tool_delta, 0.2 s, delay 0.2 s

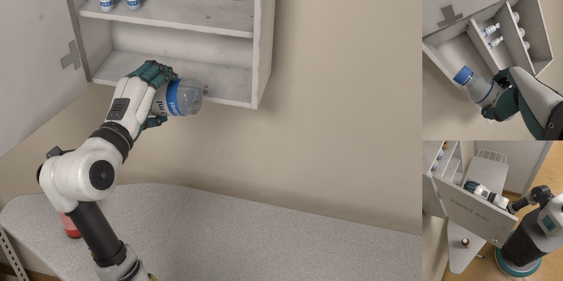R -108 546 703, 54 49 69, -1 -81 58, 58, tips 15 10 124, 22 83 125, 4 84 125, -12 83 121, -28 81 109. Camera 1860, -2 68 73, 100 3 0

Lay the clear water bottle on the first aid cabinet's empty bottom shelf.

R504508507511516516485t501528495i500485499m500492498r500496500l500500500
